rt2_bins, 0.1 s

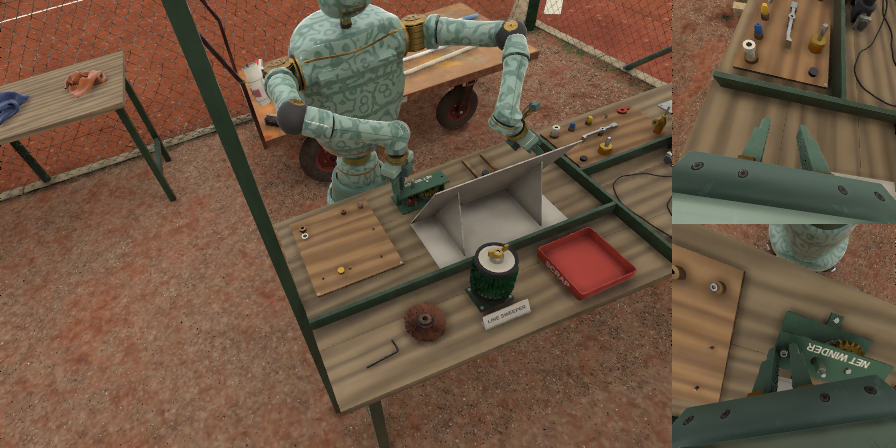R 456 -38 68, 0 0 -100, -48 88 0, 16. L 526 417 75, 4 63 -77, 100 -7 -1, 37. Base. Camera 1354 -483 1025, -66 16 -73, 39 91 -15

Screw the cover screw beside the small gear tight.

0 128 128 128 128 128 128 218 128 128 128 128 128 128 168 128 128 128
